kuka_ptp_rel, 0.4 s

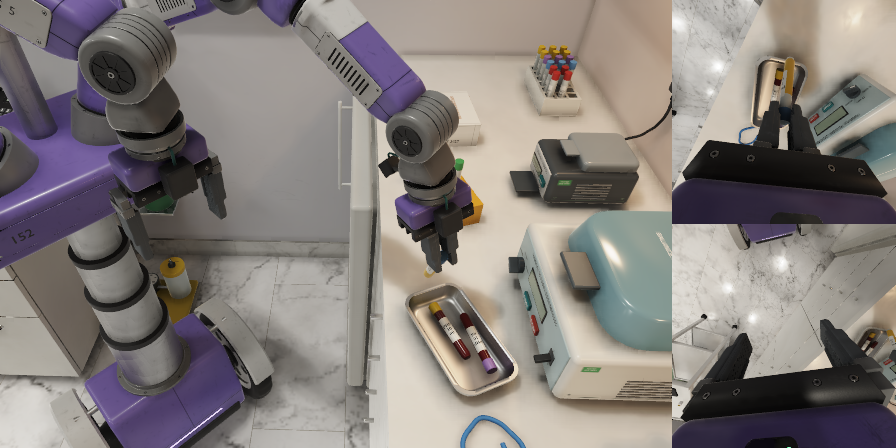R joints -37 37 -9 96 -14 58 38, 428 27 270, 0 0 -100, 0 100 0, 94. L joints 1 55 -21 66 -7 42 -27, 623 323 143, 22 10 -97, 30 94 16, 16. Torso joints 388. Camera 898 -142 714, -53 49 -69, 68 73 -1

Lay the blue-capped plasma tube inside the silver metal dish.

R: PTP_REL {A1 -0.06, A2 -0.10, A3 -0.02, A4 0.15, A5 -0.03, A6 -0.05, A7 0.07}
L: PTP_REL {A1 -3.29, A2 8.99, A3 -2.38, A4 -11.62, A5 -2.26, A6 9.42, A7 4.14}
L: GRIP(10.6)
